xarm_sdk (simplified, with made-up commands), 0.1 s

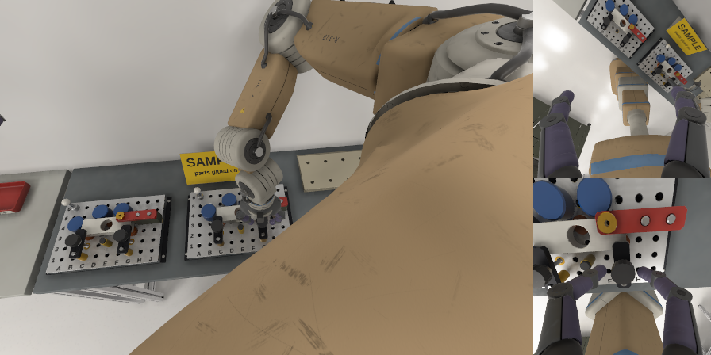R 218 -214 89, 0 -1 -100, -75 -66 0, 41, tips 0 -29 146, 0 28 147. L 403 77 527, 0 0 -100, 0 -100 0, 126, tips 0 75 146, 0 -74 147. Base. Head -49 60. Camera 60 -51 721, 33 -37 -87, -75 -66 0
right.set_servo_cartesian([218.3, -214.5, 88.7, 179.7, -0.4, -48.9])
right.set_gripper_position(273)
right.move_thumb(0.0, -28.9, 146.3)
right.move_index(0.0, 28.3, 146.6)
left.set_servo_cartesian([402.6, 77.1, 527.0, -179.8, 0.2, 0.0])
left.set_gripper_position(850)
left.move_thumb(0.0, 74.6, 146.0)
left.move_index(0.0, -74.0, 146.6)
base.move(0.0, 0.0, 0.0)
head.move(-48.8, 60.1)

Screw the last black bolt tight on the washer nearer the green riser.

right.set_servo_cartesian([218.0, -215.3, 89.3, 179.8, -0.3, -17.9])
right.set_gripper_position(277)
right.move_index(0.0, 28.2, 145.9)
left.set_servo_cartesian([402.3, 76.6, 527.0, -179.9, 0.1, 0.0])
